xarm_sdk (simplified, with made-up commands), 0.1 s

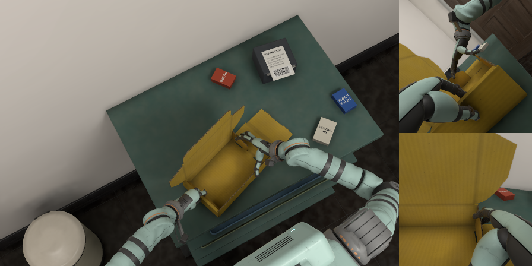R 453 -193 834, 6 66 -75, 98 -19 -9, 81, tips 15 -31 88, 19 108 91, 0 111 91. L 433 2 829, 9 -32 -94, -26 91 -34, 0, tips 18 -37 105, 21 -58 105, 5 -38 53. Base. Camera 37 166 2469, 33 -16 -93, -56 -82 -5
right.set_servo_cartesian([453.5, -193.3, 833.8, -173.1, -40.7, 74.7])
right.set_gripper_position(850)
right.move_thumb(14.8, -31.5, 88.2)
right.move_index(19.2, 108.1, 90.6)
right.move_middle(-0.2, 110.8, 90.6)
left.set_servo_cartesian([432.7, 2.4, 829.1, -160.3, 0.1, -164.1])
left.set_gripper_position(0)
left.move_thumb(17.7, -36.9, 105.5)
left.move_index(21.0, -58.0, 105.1)
left.move_middle(5.2, -38.3, 53.1)
base.move(0.0, 0.0, 0.0)

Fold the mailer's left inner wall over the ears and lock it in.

right.set_servo_cartesian([449.7, -191.4, 830.5, -172.3, -41.6, 71.4])
right.move_thumb(11.3, -28.6, 90.9)
right.move_index(-5.5, 116.4, 76.3)
right.move_middle(17.4, 77.6, 98.0)
left.set_servo_cartesian([440.5, 1.0, 826.6, -160.3, -0.2, -167.4])
left.move_thumb(23.3, -75.5, 82.4)
left.move_index(17.8, -30.1, 92.0)
left.move_middle(5.2, -37.8, 53.0)
base.move(-0.1, 0.0, 0.0)
